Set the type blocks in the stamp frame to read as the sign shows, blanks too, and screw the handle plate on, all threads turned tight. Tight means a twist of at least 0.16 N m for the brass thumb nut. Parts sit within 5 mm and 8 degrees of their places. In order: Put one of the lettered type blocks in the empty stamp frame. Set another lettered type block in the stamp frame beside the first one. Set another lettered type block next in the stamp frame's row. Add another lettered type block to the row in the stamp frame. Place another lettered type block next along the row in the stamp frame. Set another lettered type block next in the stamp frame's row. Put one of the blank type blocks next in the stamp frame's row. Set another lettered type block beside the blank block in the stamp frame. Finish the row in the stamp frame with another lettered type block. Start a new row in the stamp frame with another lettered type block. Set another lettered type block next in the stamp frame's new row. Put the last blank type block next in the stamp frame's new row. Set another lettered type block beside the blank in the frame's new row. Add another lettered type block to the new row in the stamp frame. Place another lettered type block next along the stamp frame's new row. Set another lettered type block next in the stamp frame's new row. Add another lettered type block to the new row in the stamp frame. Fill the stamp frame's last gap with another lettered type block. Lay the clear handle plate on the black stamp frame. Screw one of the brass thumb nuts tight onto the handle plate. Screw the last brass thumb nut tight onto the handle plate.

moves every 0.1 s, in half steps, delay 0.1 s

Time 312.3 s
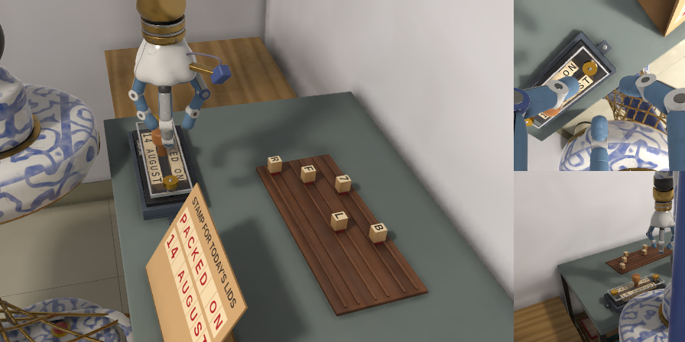C537 R472628447500600500417500445044t500470646i526515647m474515647e409519466

done
